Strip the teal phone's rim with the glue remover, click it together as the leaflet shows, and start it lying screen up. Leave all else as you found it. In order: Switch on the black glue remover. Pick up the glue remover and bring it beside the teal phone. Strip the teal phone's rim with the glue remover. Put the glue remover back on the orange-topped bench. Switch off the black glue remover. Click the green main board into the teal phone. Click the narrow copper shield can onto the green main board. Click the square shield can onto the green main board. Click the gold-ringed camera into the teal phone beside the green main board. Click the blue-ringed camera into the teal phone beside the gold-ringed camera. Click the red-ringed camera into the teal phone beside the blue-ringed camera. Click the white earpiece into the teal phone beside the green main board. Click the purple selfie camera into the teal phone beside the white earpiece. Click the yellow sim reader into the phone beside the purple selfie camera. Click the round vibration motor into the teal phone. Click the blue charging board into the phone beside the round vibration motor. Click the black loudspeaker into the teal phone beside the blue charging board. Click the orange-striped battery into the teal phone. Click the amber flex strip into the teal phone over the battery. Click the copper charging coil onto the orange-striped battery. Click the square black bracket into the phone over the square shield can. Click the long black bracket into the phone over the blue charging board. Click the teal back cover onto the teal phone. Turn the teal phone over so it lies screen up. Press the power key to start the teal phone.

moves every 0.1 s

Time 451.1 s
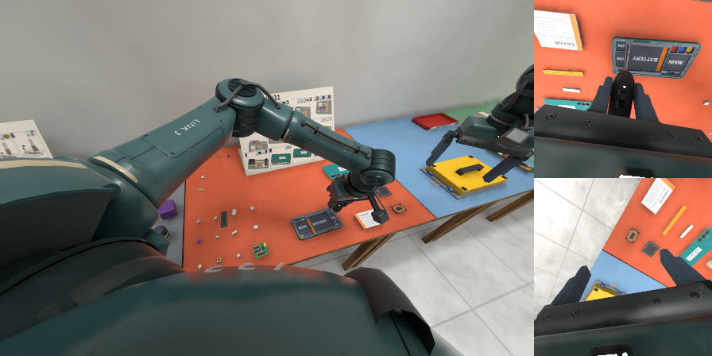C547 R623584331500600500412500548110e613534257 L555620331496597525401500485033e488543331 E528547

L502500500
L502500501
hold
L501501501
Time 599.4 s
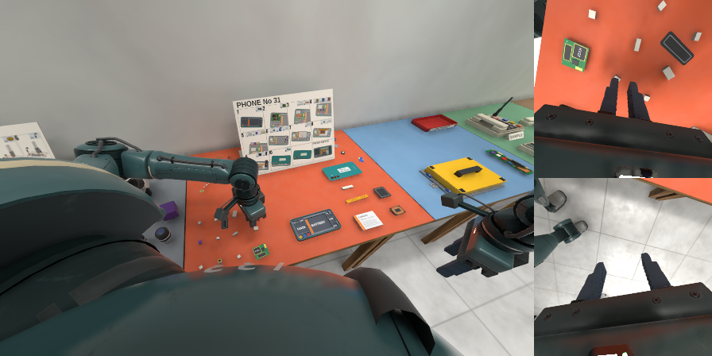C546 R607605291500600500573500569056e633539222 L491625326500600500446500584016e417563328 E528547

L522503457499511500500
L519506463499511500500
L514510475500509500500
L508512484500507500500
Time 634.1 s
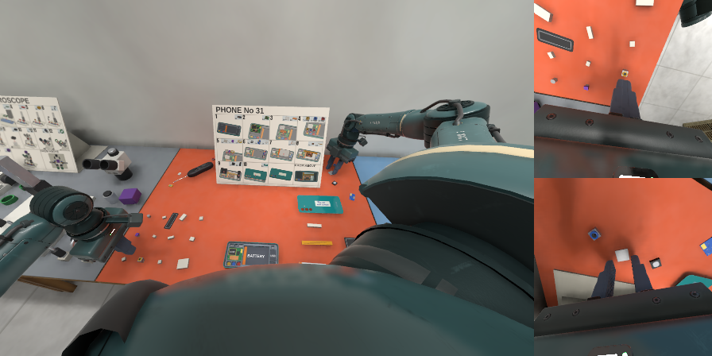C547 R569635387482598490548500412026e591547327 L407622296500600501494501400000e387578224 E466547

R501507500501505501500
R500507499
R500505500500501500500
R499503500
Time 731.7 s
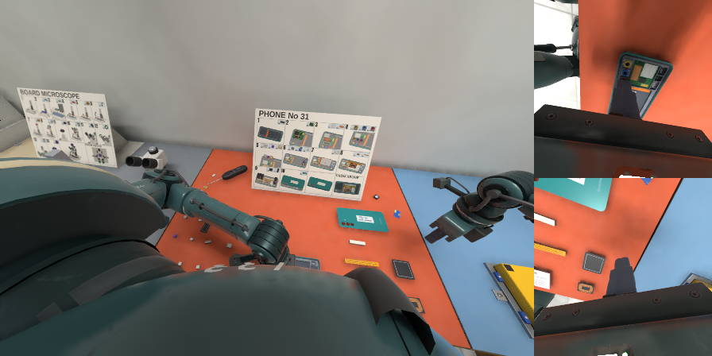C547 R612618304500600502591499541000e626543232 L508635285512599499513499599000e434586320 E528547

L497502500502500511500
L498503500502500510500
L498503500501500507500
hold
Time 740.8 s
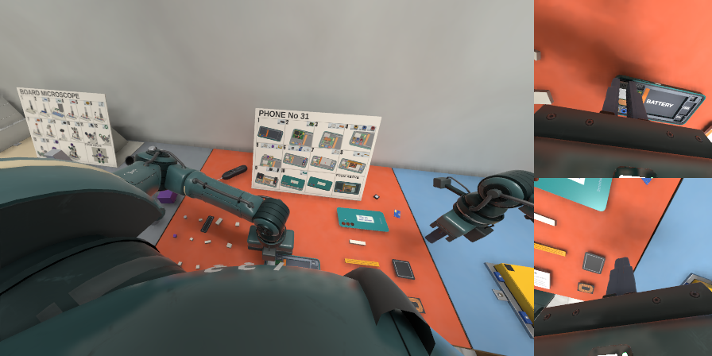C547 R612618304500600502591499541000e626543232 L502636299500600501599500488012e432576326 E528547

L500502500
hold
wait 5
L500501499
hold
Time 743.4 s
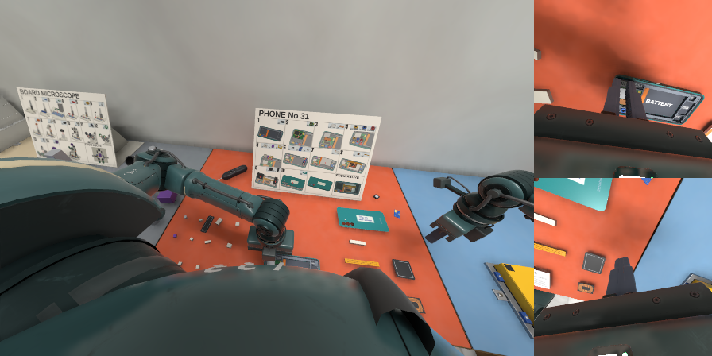C547 R611618302500600502592499540000e624543230 L501635299500600502599500487006e432576327 E528547

hold
hold
hold
L500501498
L501504495
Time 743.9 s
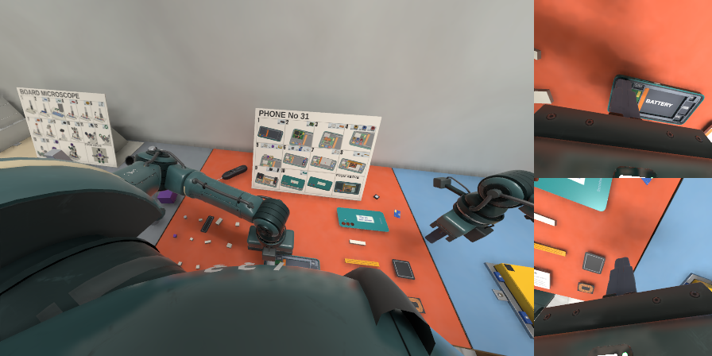C547 R611618302500600502592499540000e624543230 L501635299500600502599500487000e432576327 E528547

L501507494500501499500
L501507497
L499507499500500500500
L499508499
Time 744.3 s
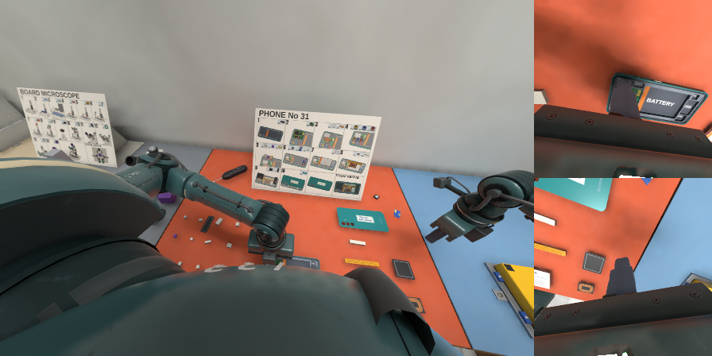C547 R611618302500600502592499540000e624543230 L501637297501600502599500486000e432577326 E528547

L499509499
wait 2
L499501500
L500494500e501495503
L500492500e501494504
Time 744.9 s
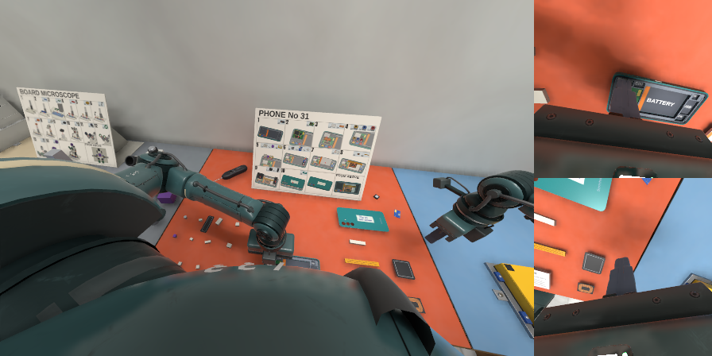C547 R612618304500600502591499541000e626543232 L502636298500600502599500488000e433577326 E528547

hold
hold
hold
L496492503500500500516
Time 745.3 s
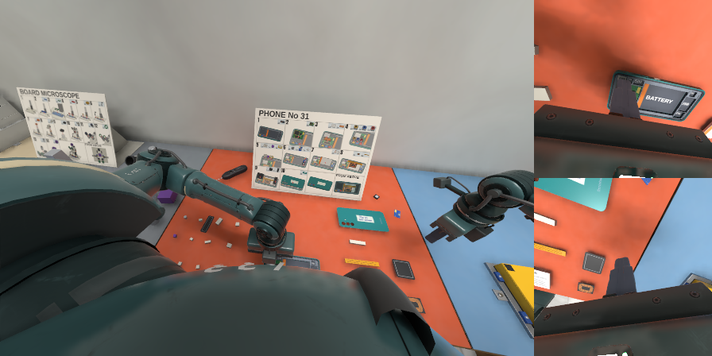C547 R611618302500600502592499540000e624543230 L501635297500600502599500486000e433576327 E528547

L491485507
L479484515
L466489523500499500500
L456494526
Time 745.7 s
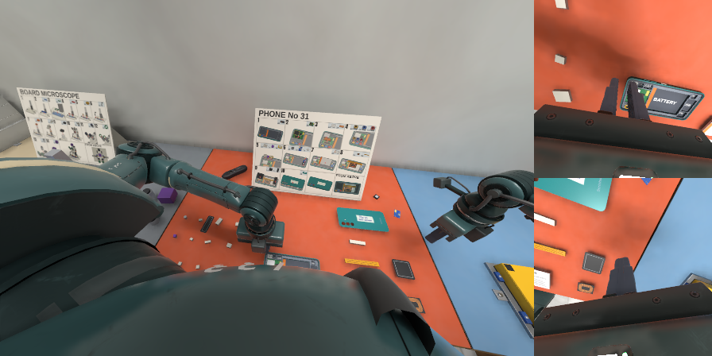C547 R612618304500600502591499541000e626543232 L493629303500600502599500488016e422569326 E528547

L451499526500499500500
L448501523500498500500
L447500519
L446500515500499501500
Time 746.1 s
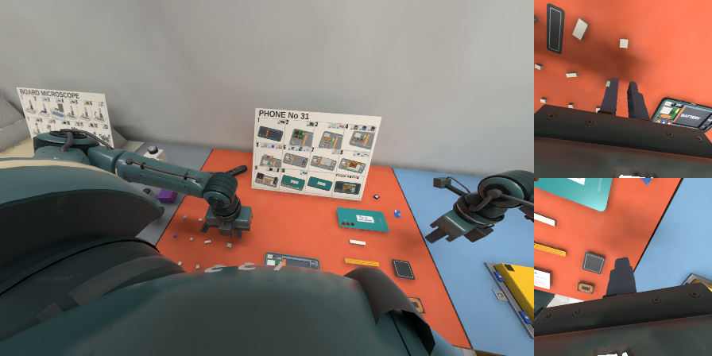C547 R611618302500600502592499540000e624543229 L471629313501600501599499489016e399556317 E528547

L445500512499498501500
L443501507
L443500503500498500500
L443500498
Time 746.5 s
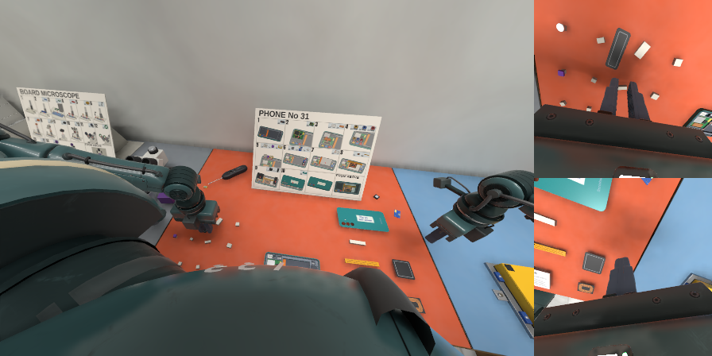C547 R611618302500600502592499540000e624543229 L448629316500600501600500491016e383540301 E528547

L446500495500499500500
L451503492
L459506492500498501500e493477475
L473510494e497490488
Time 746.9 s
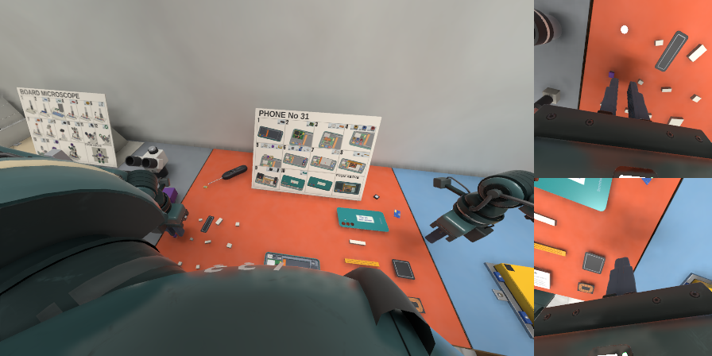C547 R611618302500600502592499540000e624543230 L428630313500600501600500493016e378526287 E528547

L484512497e499498497
L493509499e500502501
L498503499499499500500
L500500500
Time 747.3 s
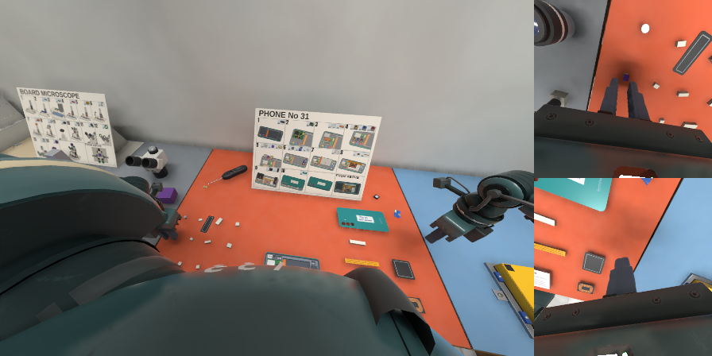C547 R611618302500600502592499540000e624543230 L424633313500600500600500494016e378526286 E528547

hold
hold
L502502502501500500500
L503505504
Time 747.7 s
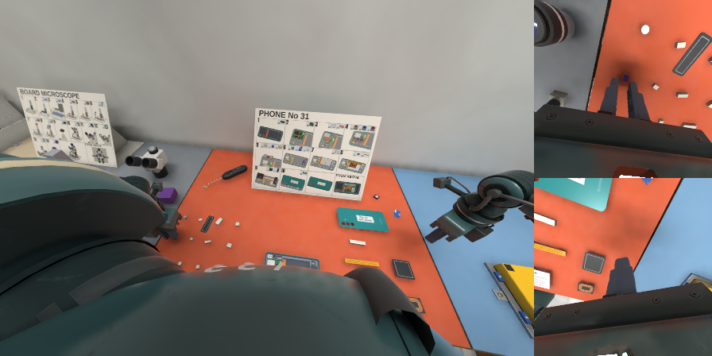C547 R611618302500600502592499540000e624543230 L424634313500600501600500494016e378526287 E528547

L502509504501500500500
L501512502
L500510500501500500500
L500508500
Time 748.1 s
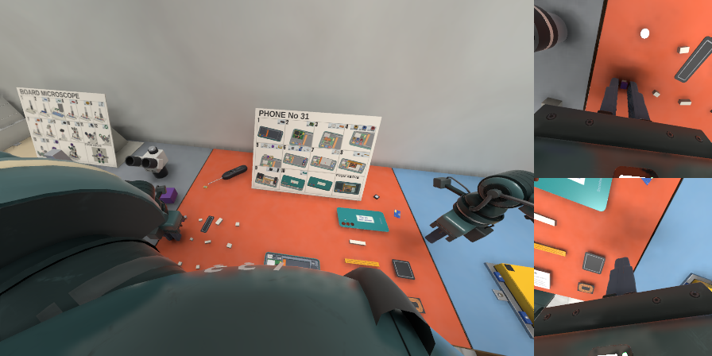C547 R611618302500600502592499540000e624543229 L424638314500600502600500494016e378529290 E528547

L500505500
L500503500
hold
hold
L500496500
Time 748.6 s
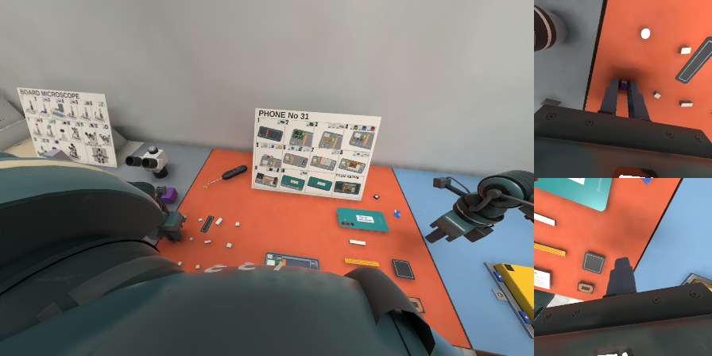C547 R612618304500600502591499541000e626543232 L425639314500600502600500496016e380529289 E528547

L500491500
L500491500
hold
hold
hold
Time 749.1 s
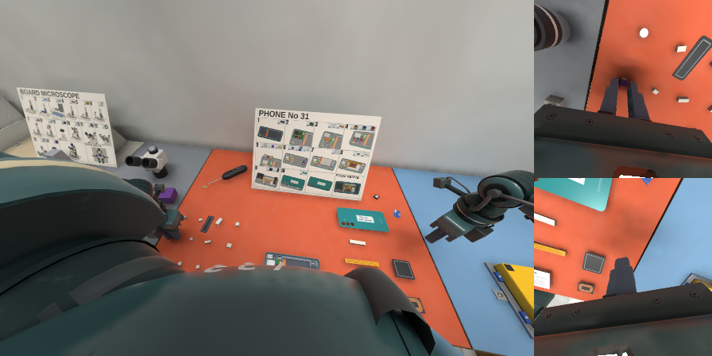C547 R612618304500600502591499541000e626543232 L425636313500600502600500496016e379528287 E528547

L500500500500500500497
hold
hold
L500500500500500500497
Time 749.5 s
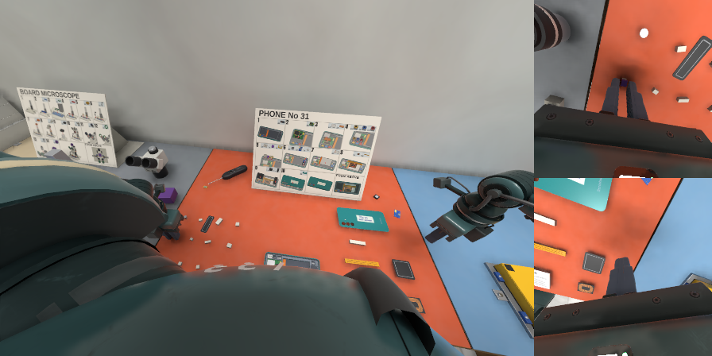C547 R611618302500600502592499540000e624543230 L424636314500600502600500494010e378528288 E528547

hold
L500500500500500500497
hold
hold
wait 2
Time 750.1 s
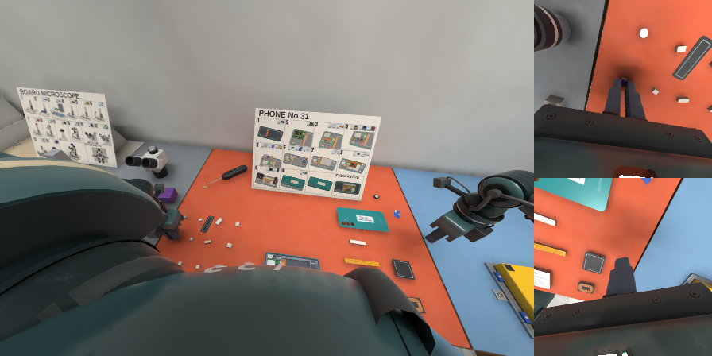C547 R611618302500600502592499540000e624543230 L424636314500600502600500494008e378528288 E528547

L503492501
L508484502
L520481504
L534484506
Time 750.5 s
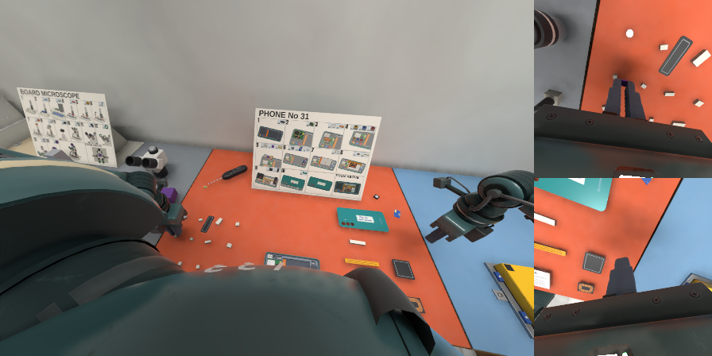C547 R612618304500600502591499541000e626543232 L431630315500600502600500496008e379527287 E528547

L545490508500501500500
L550496507
L552499504499502500500
L553500501
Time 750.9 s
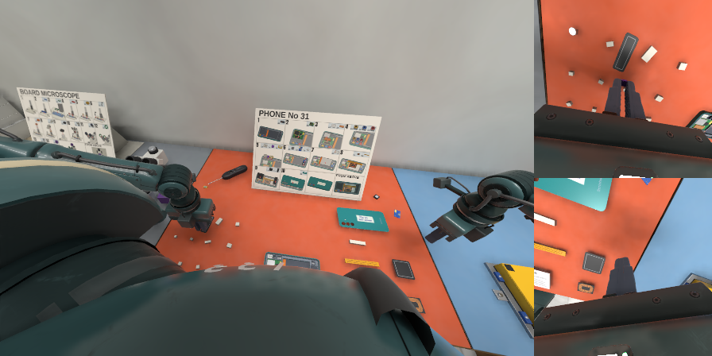C547 R611618302500600502592499540000e624543230 L451628317500600501600500492008e383539301 E528547

L553500497500501500500
L553500493500501500500e537534539
L552500490500502500500
L551500487
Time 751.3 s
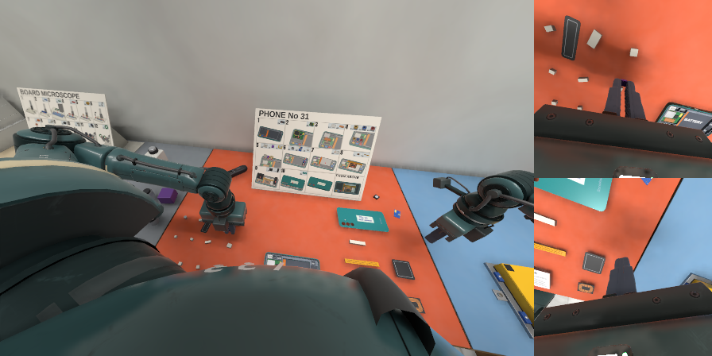C547 R611618302500600502592499540000e624543230 L473628314499600501600501490008e398554317 E528547

L550501482499501500500
L549500479499501499500
L546502476500502499500
L543504475
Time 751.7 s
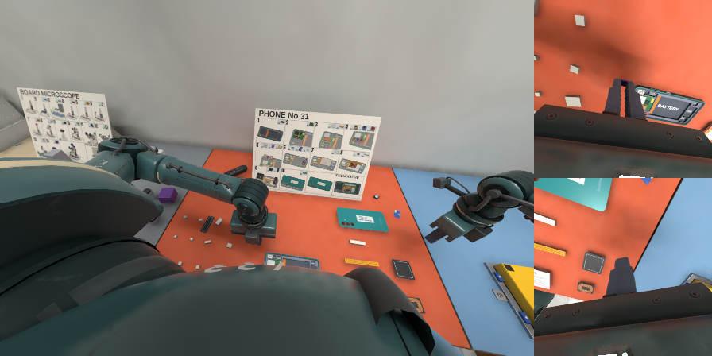C547 R612618304500600502591499541000e626543232 L493629305500600501599500490008e419567326 E528547

L536508476500502500500
L529511481
L518514487499501500500
L509514494
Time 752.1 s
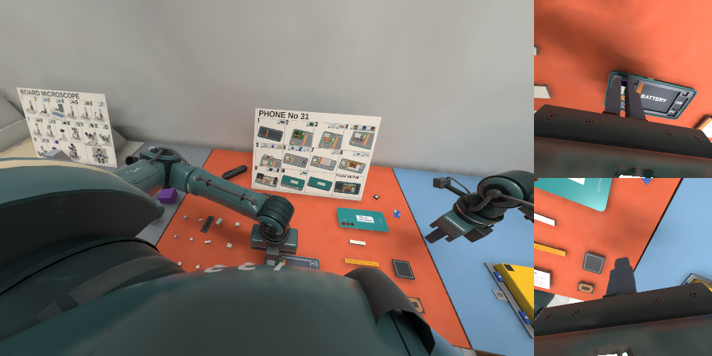C547 R612618304500600502591499541000e626543232 L504634299500600500599501488008e435575327 E528547

L504509498
hold
L500500500
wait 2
L499501500
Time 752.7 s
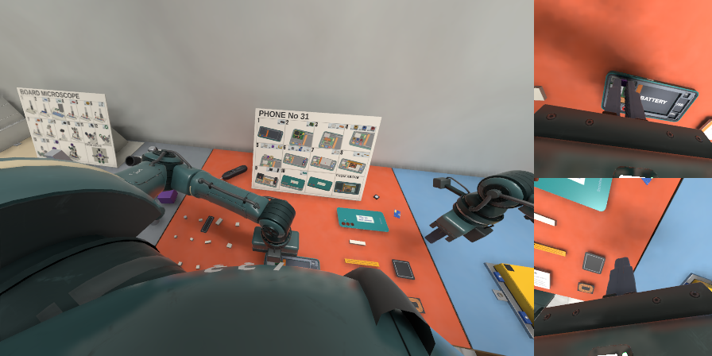C547 R611618302500600502592499540000e624543230 L503635298500600500599500487008e435577327 E528547

L499503499501501500500
L499504499
L500504500501500499500
L500503501501500499500
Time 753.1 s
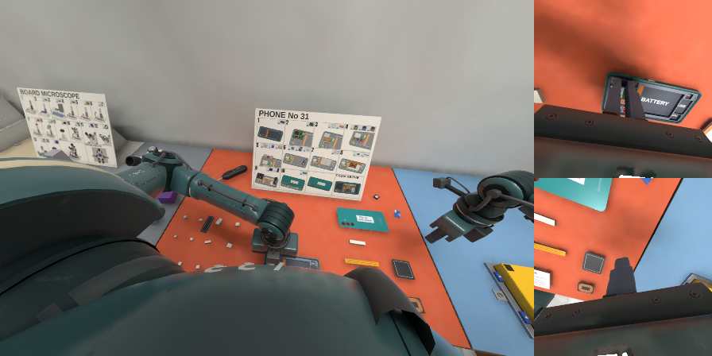C547 R612618304500600502591499541000e626543232 L504637298501600502599500488008e435577327 E528547

L500503500
hold
hold
L500499500
hold
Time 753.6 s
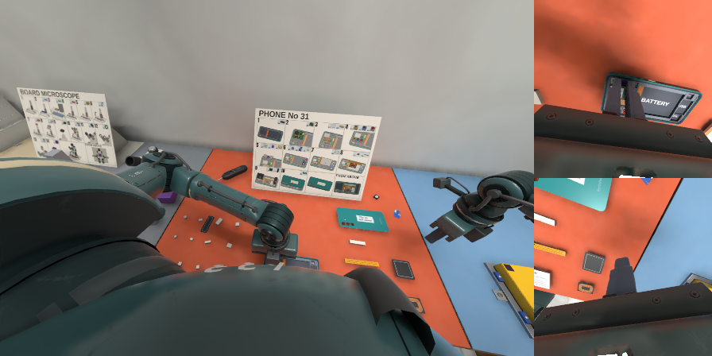C547 R611618302500600502592499540000e624543230 L503637298501600502599500486008e435577327 E528547

hold
L500501501
hold
L500501500
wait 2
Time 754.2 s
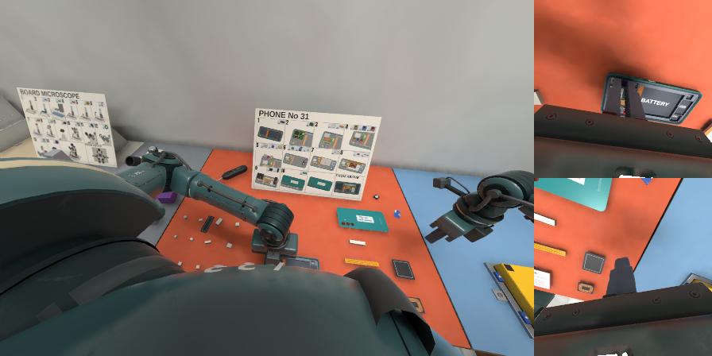C547 R611618302500600502592499540000e624543230 L503637298501600502599500486008e435577327 E528547

L500501500500500500506
hold
hold
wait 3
L500499500
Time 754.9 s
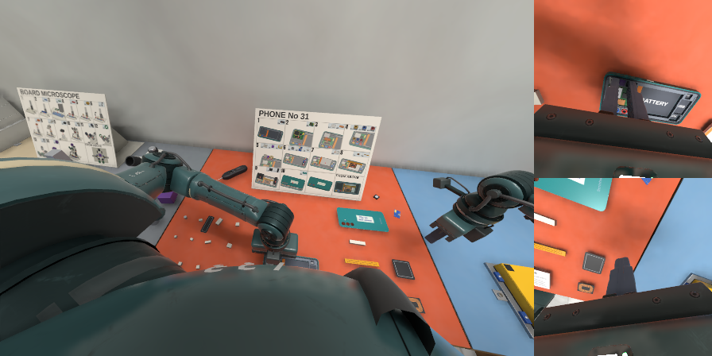C547 R612618304500600502591499541000e626543232 L504637298501600502599500487014e435577326 E528547

L500496500
L500495500
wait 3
L500500500500500500486
hold
hold
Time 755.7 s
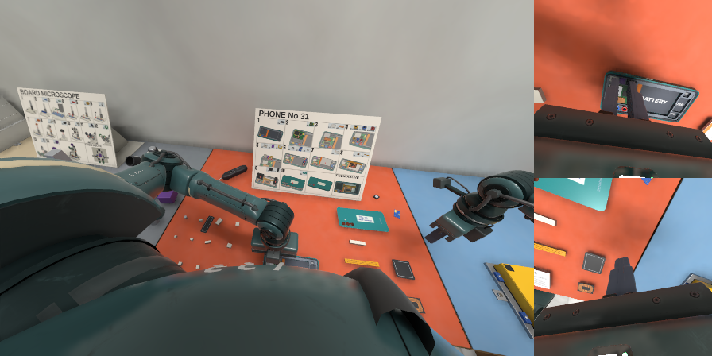C547 R611618302500600502592499540000e624543230 L503636298501600502599500486014e435577327 E528547

hold
hold
hold
hold
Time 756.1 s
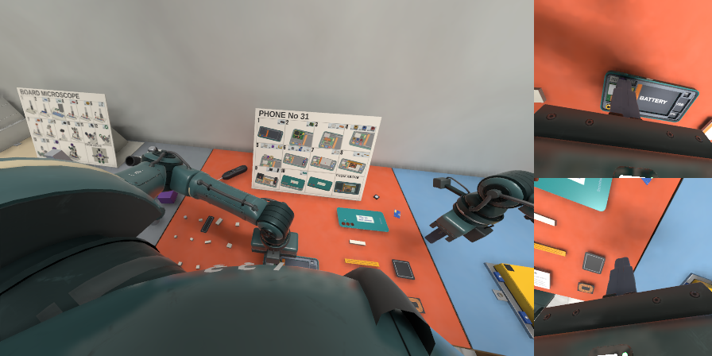C547 R611618302500600502592499540000e624543230 L503636298501600502599500486000e435577327 E528547

hold
L500501500
L499504500
L498505500500500501500
L498504500
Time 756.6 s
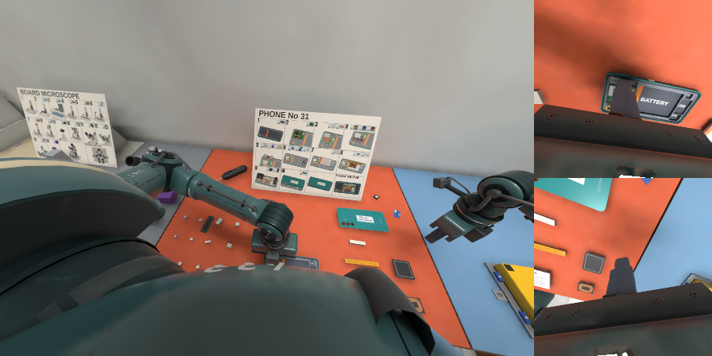C547 R612618304500600502591499541000e626543232 L504637298500600502599500487000e435577326 E528547

hold
hold
L499505500
L499507500
L499507500
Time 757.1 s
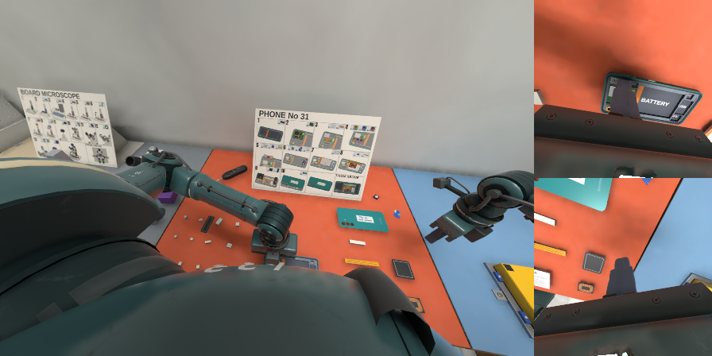C547 R611618302500600502592499540000e624543230 L503637298500600502599500486000e435577327 E528547

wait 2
L499500500
L500494500
L501493500
hold
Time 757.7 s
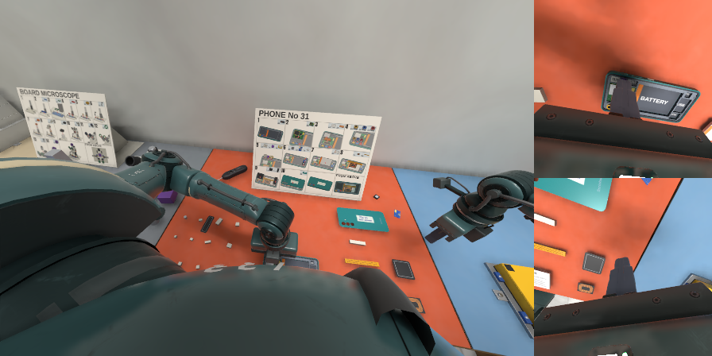C547 R611618302500600502592499540000e624543229 L503635298500600502599500486000e435577327 E528547

L500499500
hold
L499498501500500500523
L497492503
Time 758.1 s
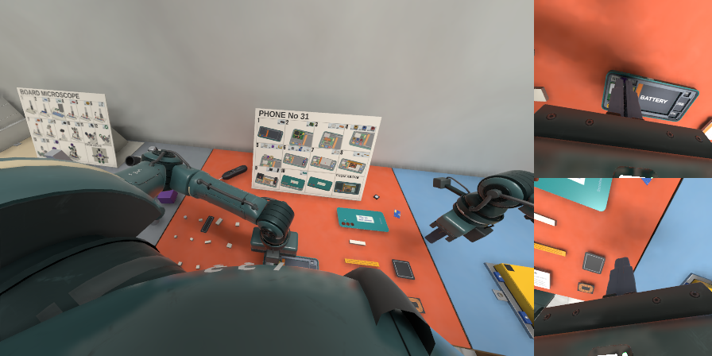C547 R612618304500600502591499541000e626543232 L504635298500600502599500487006e435576327 E528547

L493486507
L485485516
L475489526
L468494533500501500500
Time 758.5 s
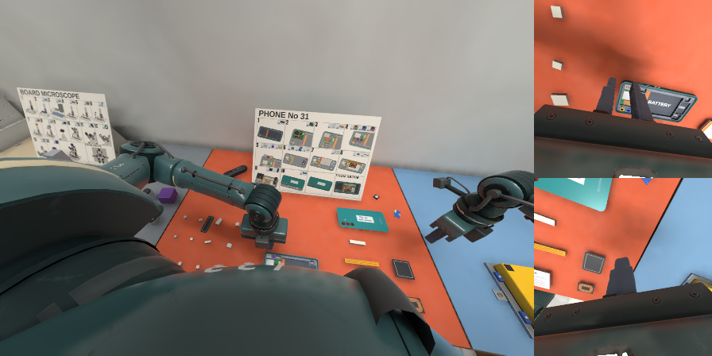C547 R612618304500600502591499541000e626543232 L496629306500600502599500487023e427571327 E528547

L464498536500502500500
L463500538500502500500
L463501538500502500500
L463500538
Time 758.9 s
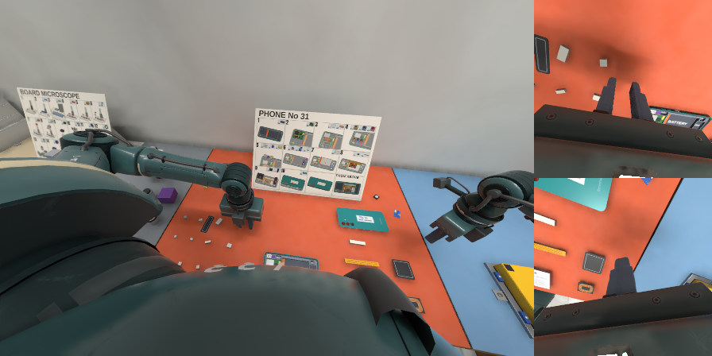C547 R611618302500600502592499540000e624543230 L480629321500600502599500483023e408560323 E528547

L463500538500502500500
L463500538
L463501538500502500500
L463501538500502501500
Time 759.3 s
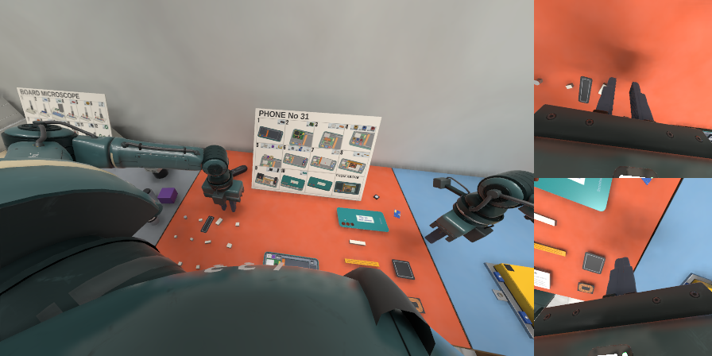C547 R611618302500600502592499540000e624543230 L465629337501600501598500480023e397552316 E528547

L463501538500502501500
L462500538500502500500
L462500538500502500500
L463502537
